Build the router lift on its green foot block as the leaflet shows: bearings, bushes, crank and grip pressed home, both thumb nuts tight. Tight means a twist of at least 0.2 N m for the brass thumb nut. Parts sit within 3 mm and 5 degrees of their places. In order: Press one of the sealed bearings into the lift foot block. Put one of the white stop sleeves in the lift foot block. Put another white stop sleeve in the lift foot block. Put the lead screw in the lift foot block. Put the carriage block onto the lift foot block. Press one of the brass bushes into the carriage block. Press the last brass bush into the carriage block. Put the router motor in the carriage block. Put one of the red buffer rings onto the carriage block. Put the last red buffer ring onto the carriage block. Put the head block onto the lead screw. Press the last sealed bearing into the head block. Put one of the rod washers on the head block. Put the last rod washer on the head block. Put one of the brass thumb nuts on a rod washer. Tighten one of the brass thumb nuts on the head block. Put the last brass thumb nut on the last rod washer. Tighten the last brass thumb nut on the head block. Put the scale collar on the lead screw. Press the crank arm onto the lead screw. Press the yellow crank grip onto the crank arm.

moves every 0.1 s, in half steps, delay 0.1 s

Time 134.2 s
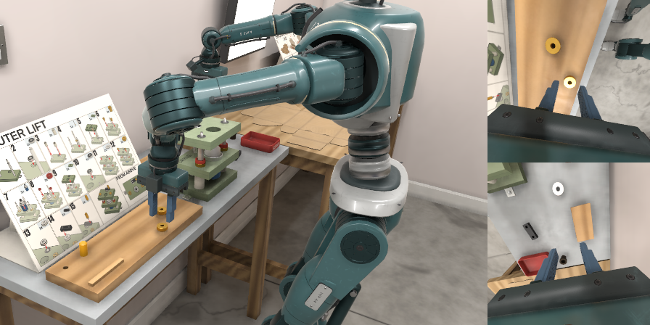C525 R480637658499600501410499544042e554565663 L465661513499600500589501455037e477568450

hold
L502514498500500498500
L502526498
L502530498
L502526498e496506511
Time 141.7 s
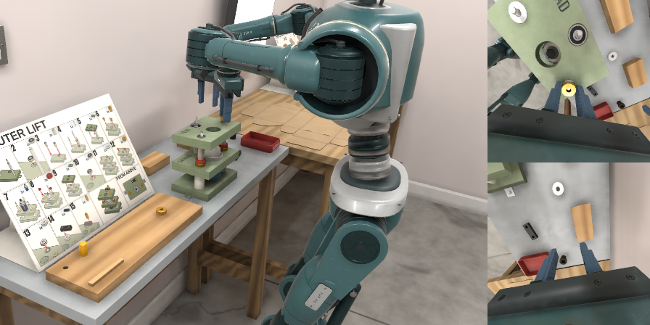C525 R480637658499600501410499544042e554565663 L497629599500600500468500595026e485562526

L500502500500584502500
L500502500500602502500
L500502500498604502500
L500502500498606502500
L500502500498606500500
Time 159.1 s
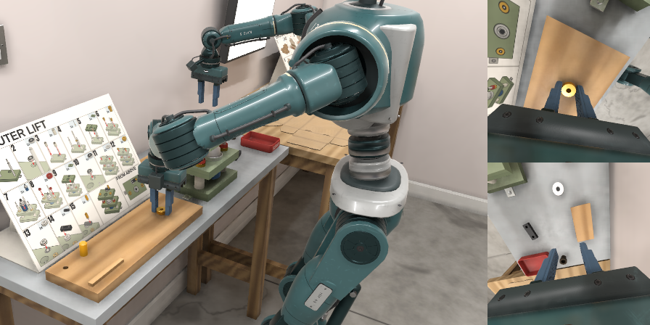C525 R480637658499600501410499544042e554565663 L462669532500600501596501471026e479590463

hold
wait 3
L502476500500498500500
L506452501500494500500
L515442507500482500500
L526444514500470498500
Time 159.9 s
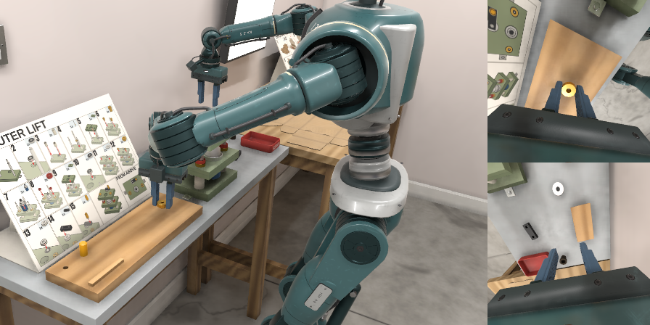C525 R480637658499600501410499544042e554565663 L463663532499600501597501475025e478588462

L534450515500464498500
L534454515500462498500
L534456515500462500500
L531458517500462500500
L529460516500462500500
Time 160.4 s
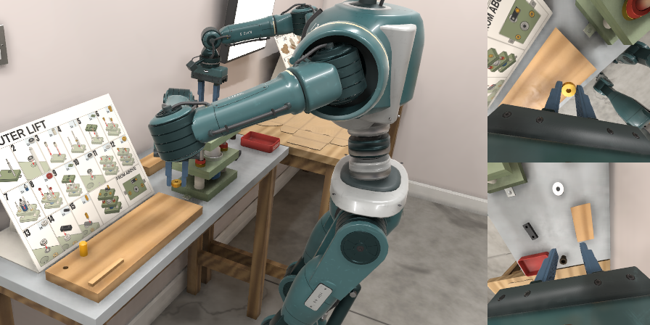C525 R480637658499600501410499544042e554565663 L471650536499600501600501508025e477585461

L527462516500462498500
L525466517500462498500
L521470517500462500500
L517472518500462500500
L513476517500462498500
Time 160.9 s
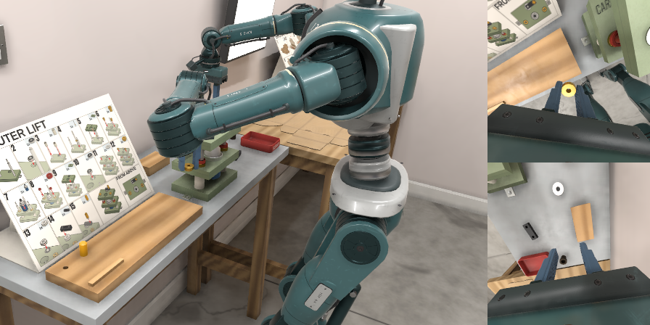C525 R480637658499600501410499544042e554565663 L477640540499600501591500542025e476584465

L511478517500460498500
L509478516500462500500
L510478519500462500500
L508478518500462500500
L510480519500462500500
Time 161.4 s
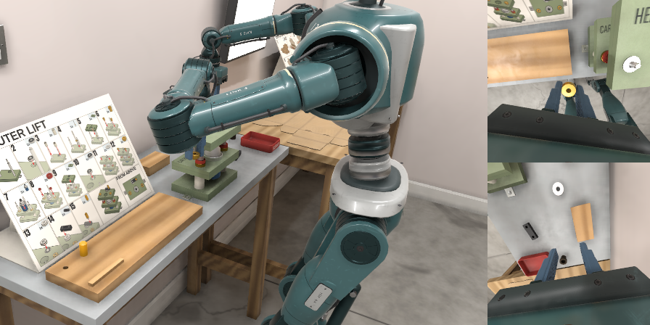C525 R480637658499600501410499544042e554565663 L480634545499600501570500572025e476585469

L509480516500462500500
L509478516500462500500
L509478516498462500500
L510478519500462500500
L508480518500462500500e496492520
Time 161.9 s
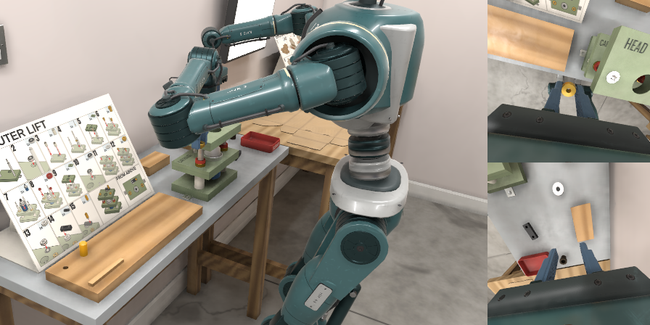C525 R480637658499600501410499544042e554565663 L483629549499600500540500592025e475585475

L508480518500462500500e490474518
L508482520500462500500e490470520
L504484527500462500500
L501486533500462498500
L498492540500462498500e500492541
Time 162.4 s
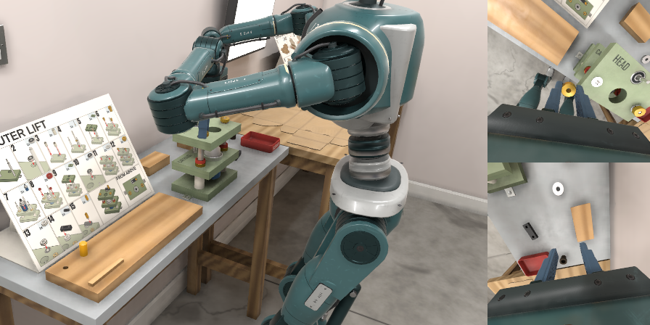C525 R480637658499600501410499544042e554565663 L484624555499600500506500600025e473580482

L494494546500462500500e497476544
L493496552500464502500e499478545
L492500549502466500500
L492508539502474500500
L495514523500484500500
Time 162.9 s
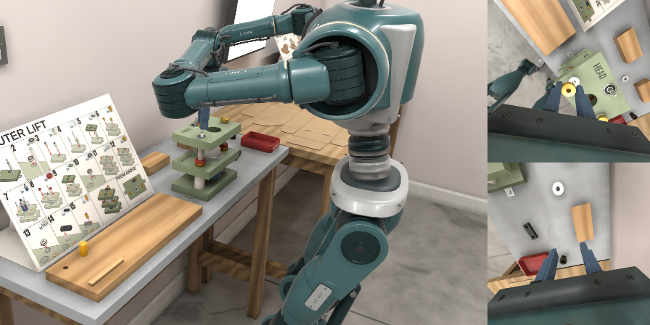C525 R480637658499600501410499544042e554565663 L483623568500600500473500596025e473577494

hold
L500504502
hold
L500500500
L500500500
L500504500
L500508500
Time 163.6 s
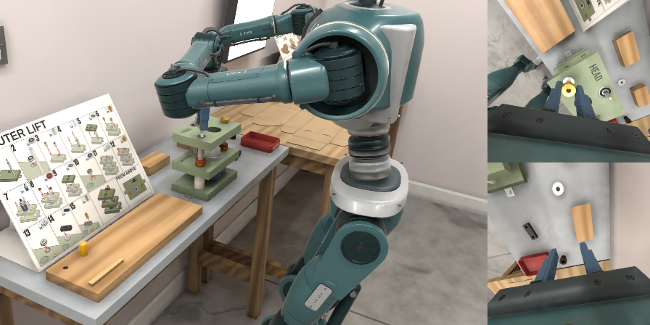C525 R480637658499600501410499544042e554565663 L482625570500600499468501595025e474578496

L500510500
L500510500
L500510500
L500510500
L500510500
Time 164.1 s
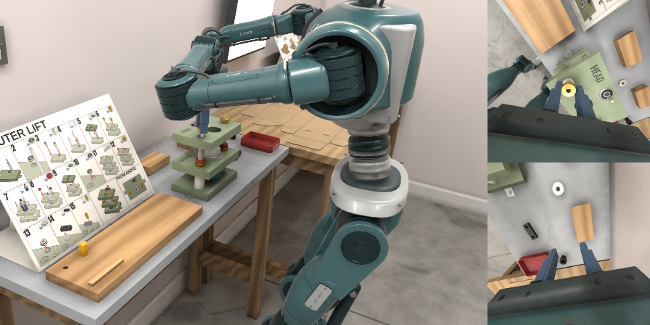C525 R480637658499600501410499544042e554565663 L482627570500600499468501595025e475579496

L500510500
hold
hold
L500502500500540500504
L500502500500582500500
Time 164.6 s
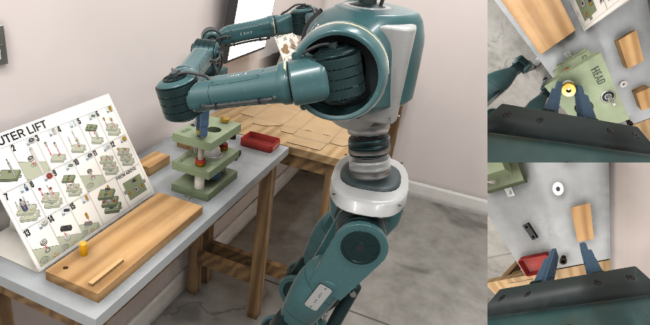C525 R480637658499600501410499544042e554565663 L482629570500600499468501595025e475580496

L500502500500602500500
L500502500500602500500
L500502500498602500500
L500502500498602500500
L500502500500602500500
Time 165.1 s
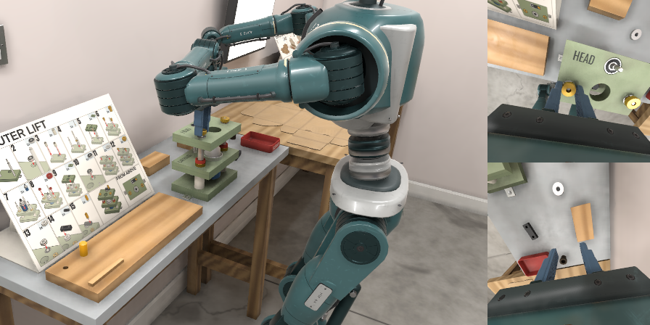C525 R480637658499600501410499544042e554565663 L482629570500600500551501586025e474576496

L500502500500602500500
L500502500498602500500
L500502500498602500500
L500502500500602500500
L500502500500604500500
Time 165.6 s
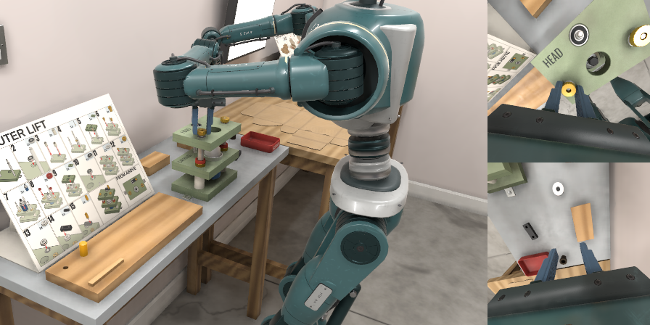C525 R480637658499600501410499544042e554565663 L482629570500600499600500510025e473572496

L500502500498602500500
L500502500498602502500
L500500500500600500500
L500500500500594500500
L500500500500562500500
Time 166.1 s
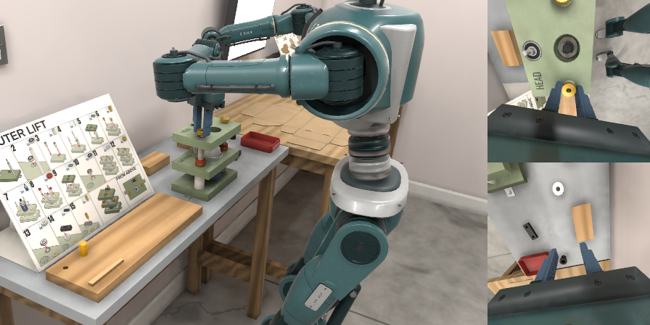C525 R480637658499600501410499544042e554565663 L482629570499600500566500425025e473569496

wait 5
L500502500
hold
hold
L500502498498500500514
L500502498498500500512
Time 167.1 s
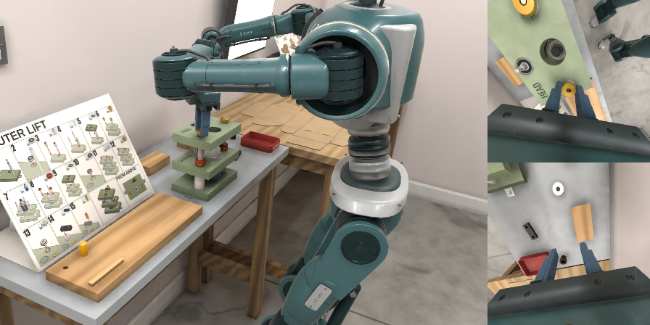C525 R480637658499600501410499544042e554565663 L483629570500600500544500410025e472569496

hold
hold
L497500504
L494500511
L486500507
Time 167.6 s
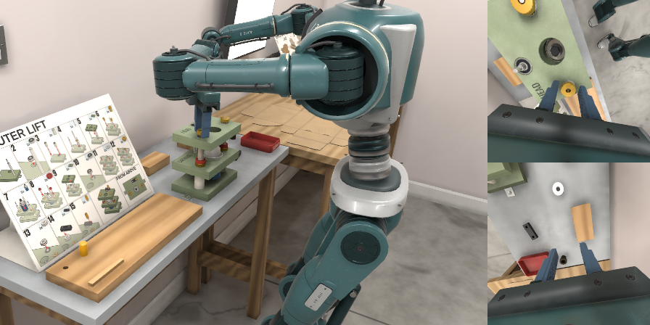C525 R480637658499600501410499544042e554565663 L482630570500600499544499410037e473569496

L472500496
L464500497
L467500511
L478498528
L486498536
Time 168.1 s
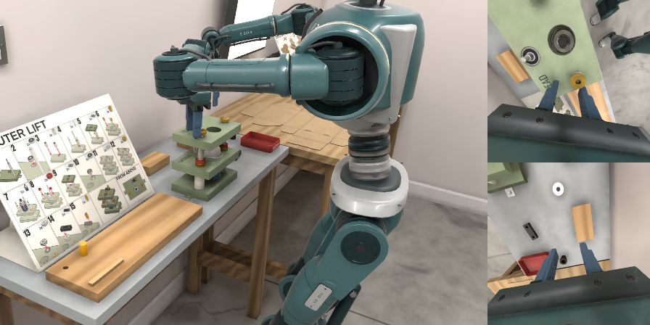C525 R480637658499600501410499544042e554565663 L476630571500600499544499410038e473569497

L501500535
L521500529
L540502525502500500500
L549502520
L546502506
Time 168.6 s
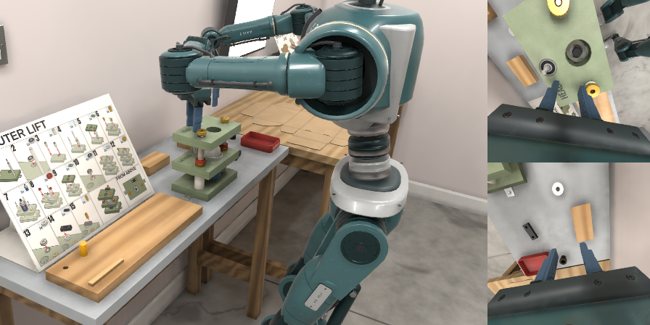C525 R480638658499600501410499544042e554565663 L477630579499600500544500410036e475568505

L536502485
L523502468
L516502462
L501502465
L478500469
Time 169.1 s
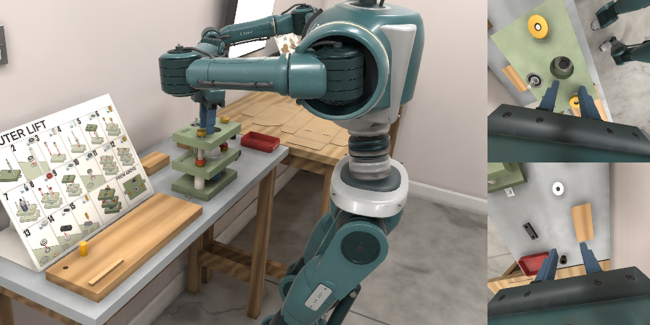C525 R480637658499600501410499544042e554565663 L486630576499600500544501410037e474569502

L461500473
L452500478
L459500491
L468500514
L479500530
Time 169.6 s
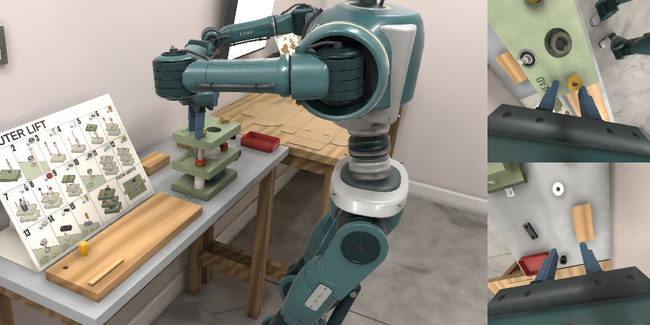C525 R480637658499600501410499544042e554565663 L477630570500600500544500410038e472569496

L486500538
L501500533
L522500529
L542500525
L553500521
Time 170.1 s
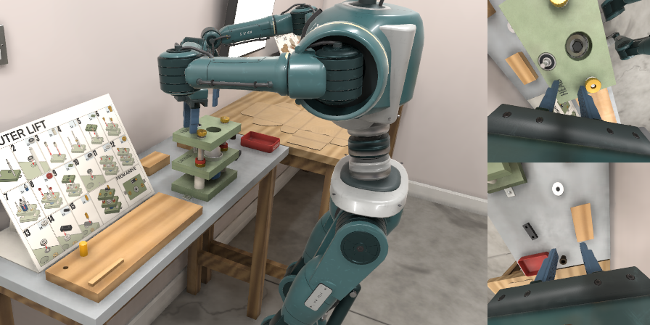C525 R480637658499600501410499544042e554565663 L475630577499600500544500410036e474568503

L545500507
L535500487
L523502470
L516502464
L501502465
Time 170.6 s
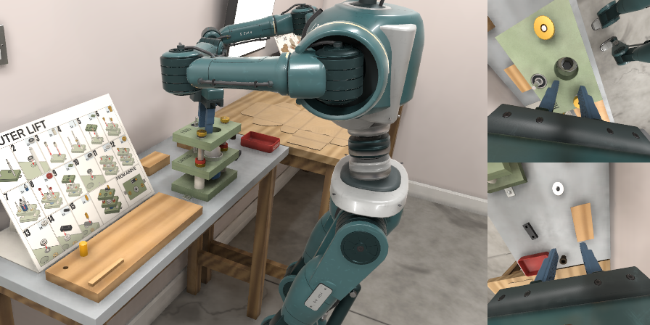C525 R480637658499600501410499544042e554565663 L485630578499600500544501410037e474569504

L478500469
L460500475
L453500480
L460500494
L468500514
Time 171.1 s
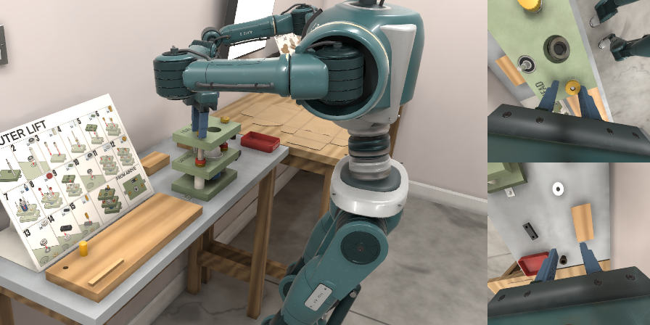C525 R480637658499600501410499544042e554565663 L480630570500600500544500410038e472569496

L480500528
L486500536
L500500537
L521500529
L540500525
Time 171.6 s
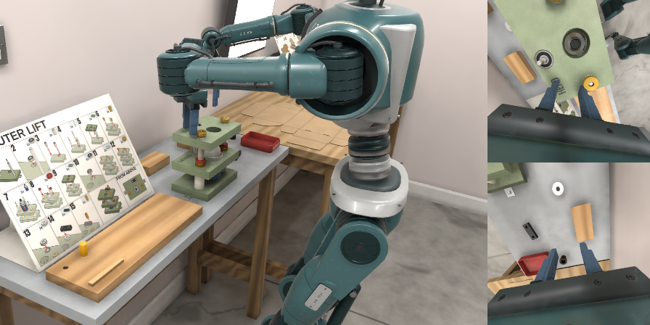C525 R480637658499600501410499544042e554565663 L474630576500600499544500410037e474569502

L551500521
L547500508
L535500487
L523500468
L516502464
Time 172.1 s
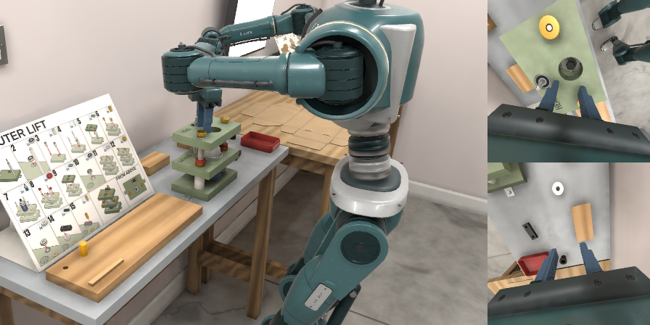C525 R480637658499600501410499544042e554565663 L484630579499600500544500410037e475569505

L499502465
L478502469
L461500473
L448500477
L458500493
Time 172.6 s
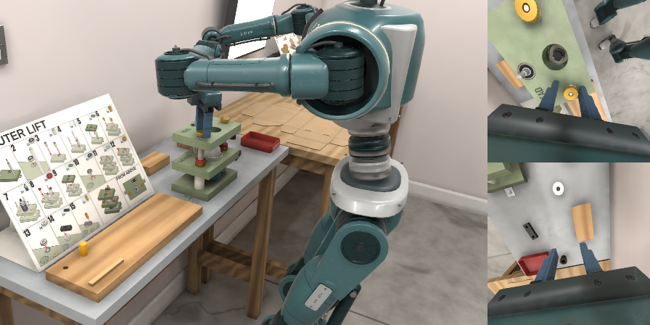C525 R480637658499600501410499544042e554565663 L482630571500600500544500410038e473569497

L470500514
L483500513
L504500491
L522500482
L540500492
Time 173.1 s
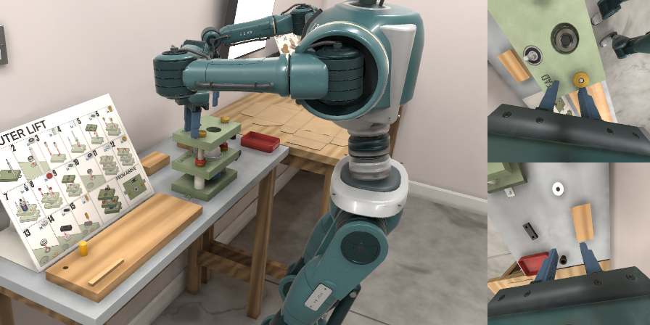C525 R480638658499600501410499544042e554565663 L476630570500600500544500410037e472568496

L538502506
L521502506
hold
hold
hold
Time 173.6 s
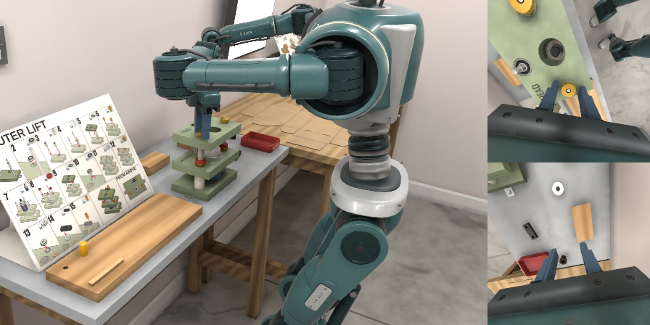C525 R480637658499600501410499544042e554565663 L483631570499600500544500410037e472569496

L500500500500500500481
hold
hold
hold
hold
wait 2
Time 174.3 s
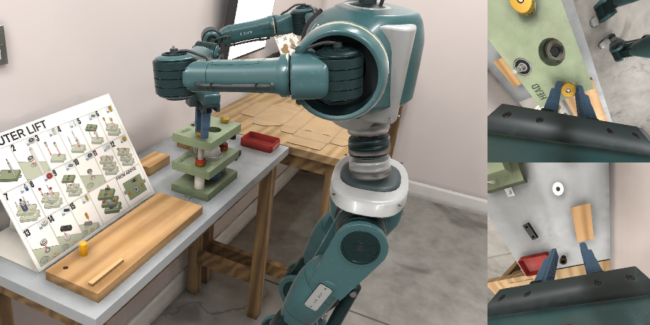C525 R480637658499600501410499544042e554565663 L482631570499600500544500410025e472569496

hold
L500500500498514500492
L500500500498540500500
L500500500500560500500
L500500500500566500500
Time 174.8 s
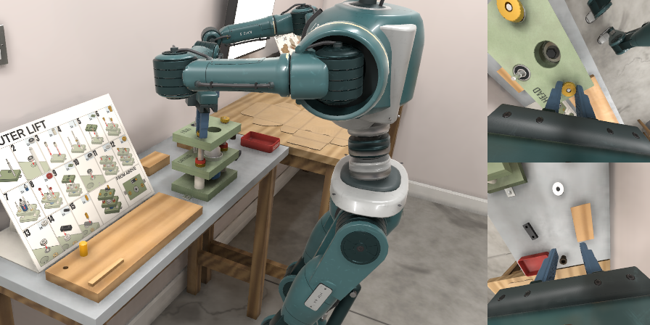C525 R480637658499600501410499544042e554565663 L482631570499600499527500404025e472568497

L500500500500492500500
hold
hold
hold
hold
L500500500500510500490
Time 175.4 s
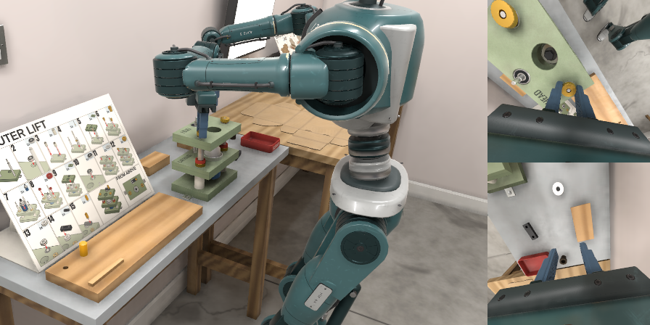C525 R480637658499600501410499544042e554565663 L483631570500600499523499403024e472568497

L500500500500522500500
L500500500500518500500
L500500500500510500500
hold
hold
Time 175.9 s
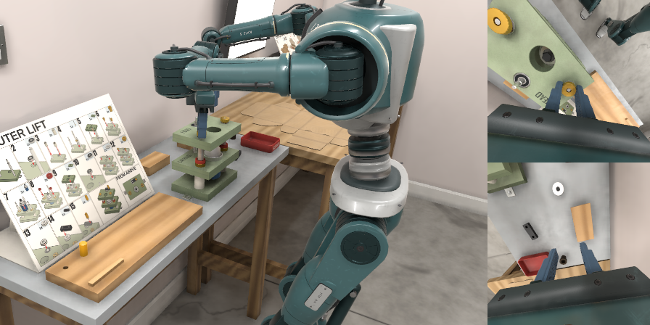C525 R480637658499600501410499544042e554565663 L482631570500600499514500401024e472568496

hold
hold
L500500500500502500515
L500500500500502500513
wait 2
R495508493500496500500 L498486500
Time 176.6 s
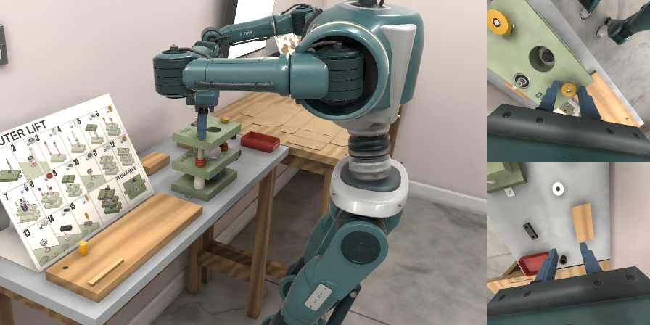C525 R480637658499600501410499544042e554565663 L482631570500600500513500401037e472568496

R490522480500488500500 L494464501
R482542461500480500500 L477454491500502500500
R475560446500472500500 L453462472500504500500
R468570436500464500500 L437486448500506500500
R467572434500462500500 L438514424500508500500
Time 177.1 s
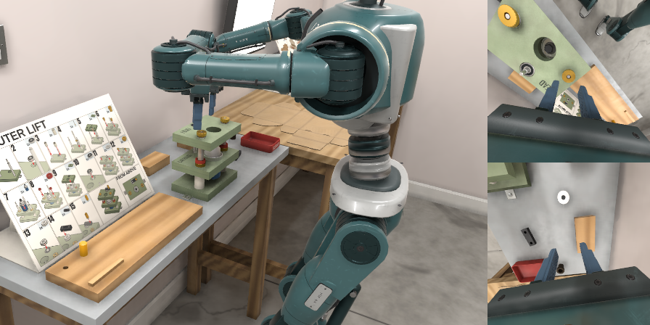C525 R477645651499600501405499532042e548569660 L477623567499600500511500401037e471564493

R468570436500464500500 L445534411500508500490
R470570437500466500500 L446538407500508500500
R475558446500470500500 L446538407500508500500
R482542459500478500500 L446540407500510500500
R488524477500488500500 L446540407498508500500
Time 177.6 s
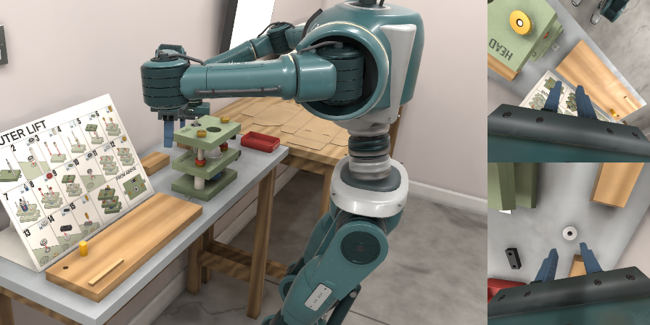C525 R468664634500600501400500500042e535579650 L462630545499600500504500400027e471566471

R496510491 L446540409498508500500
L446540409500508500500
R500500500 L446540407500508500500
L446542409500506500500
L445542411500506502500
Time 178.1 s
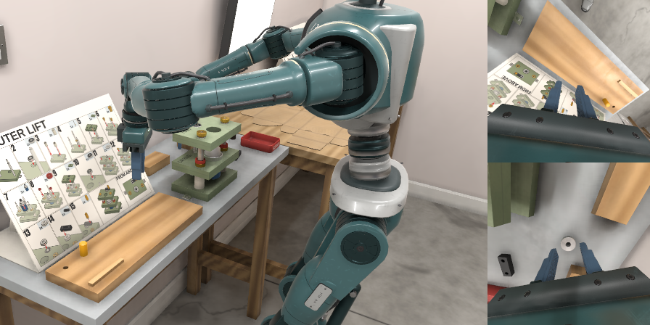C525 R467667631500600501400500494042e533581648 L448641521500600500496500400027e476570453

L447544411500506502500
L447542411500506500500
R500500500500498500500 L447542411500506500500
L447542413500506502500
L456536427498506502500
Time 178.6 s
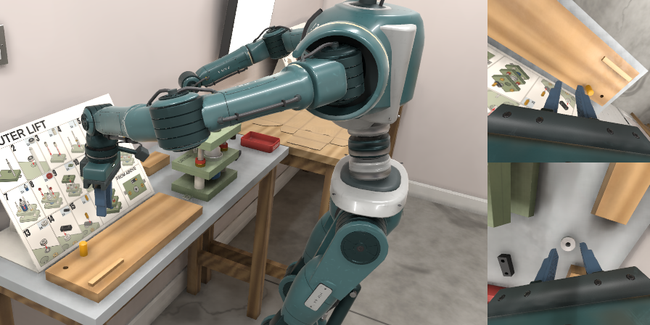C525 R467667631500600501400500494042e533581648 L433652497500600501491501400027e481573444

L468526446
L480514469500502500500
hold
hold
hold
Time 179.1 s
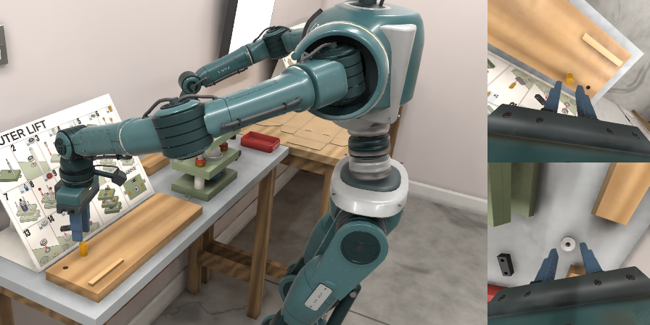C525 R467667631500600501400500494042e533581648 L425658484500600500488500401027e482576444

L500500500
R500502500
R500514500
R502524498498502500500
R502528498
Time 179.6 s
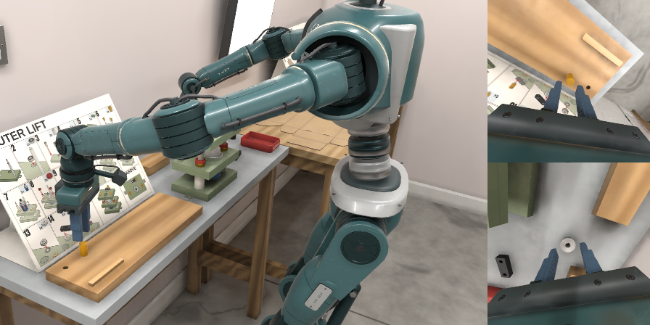C525 R467669631500600500400500494042e533581647 L425658485500600500488500401027e482576444

R502524498
R500520500
R500516500
R500510500
hold
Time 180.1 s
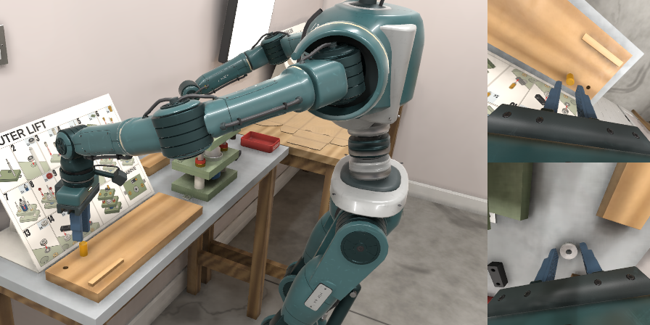C525 R467674631500600500400500494042e532584645 L425658485500600500488500401027e482576444

hold
R500498500500500500460
R500498500500500500460
R500500500500500500460
hold
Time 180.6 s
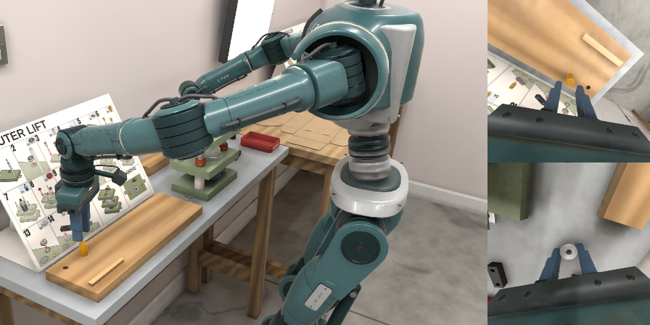C525 R467674631500600500400500494032e532585645 L425658485500600500488500401027e482576444

hold
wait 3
R498478500500498500500
R499452496500496500500
R495426483500486500500
R494412468500476500500
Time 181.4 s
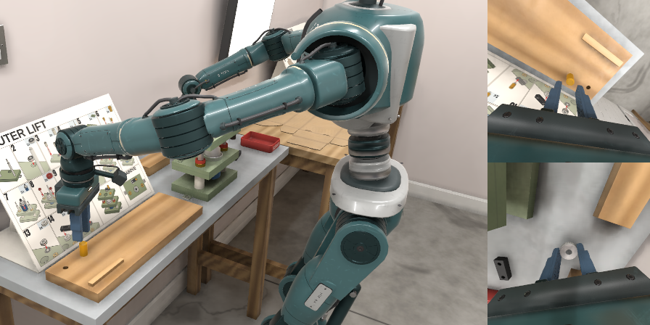C525 R467668630500600500400500492031e533582647 L425658485500600500488500401027e481576444

R493404458500468500500
R495406456500466498500
R496404452498464498500e487450501
R498404451498462500500
R502408451500464500500
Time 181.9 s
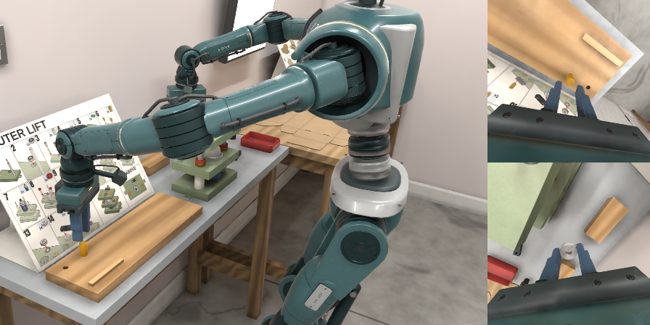C525 R466642619500600500407500462031e532570650 L425658485500600500488500401027e481576444

R506408450500464500500
R512416443498464498500
R522432435498464498500
R534458423500468500500
R543482423500474500500
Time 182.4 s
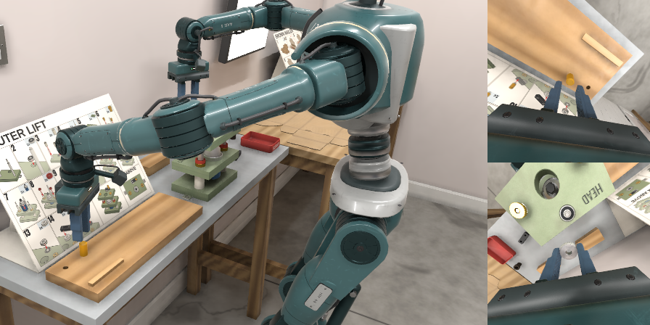C525 R469621603500600499425500433031e529560649 L425658485500600500488500401027e482576444

R535502440500482500500
R520512465498490500500
R510512484
hold
hold
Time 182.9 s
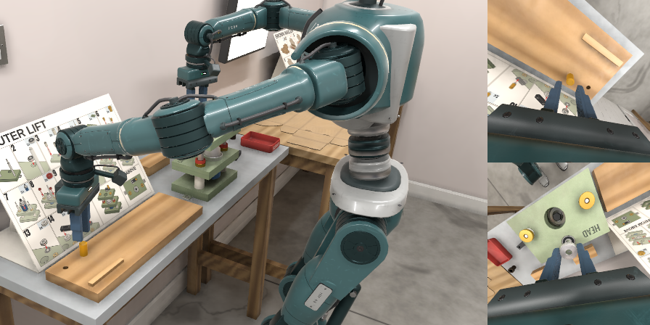C525 R476622592500600499434499425031e527560647 L425658485500600500488500401027e482576444

hold
R500510500
R500518500
R500522500
R500520500
R500512500
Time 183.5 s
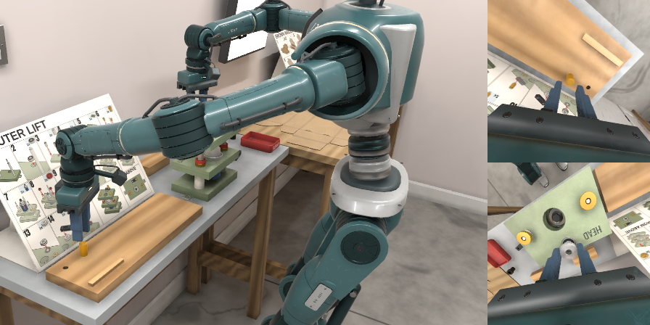C525 R476625592500600499434499425031e527562647 L425658485500600500488500401027e482576444

hold
hold
R502504500
R502510500
R500512500
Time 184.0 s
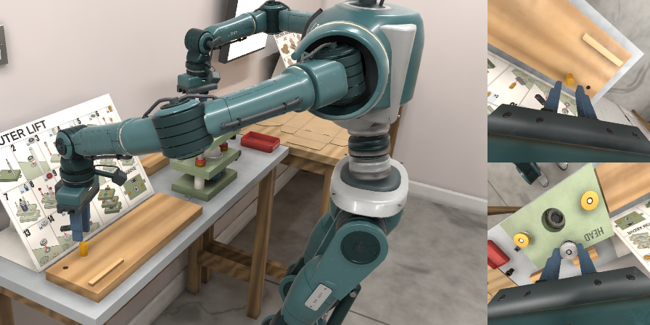C525 R476627592500600499434499425031e527562647 L425658485500600500488500401027e482576444

R500512500
R500512500
R500512500
R500508500
hold
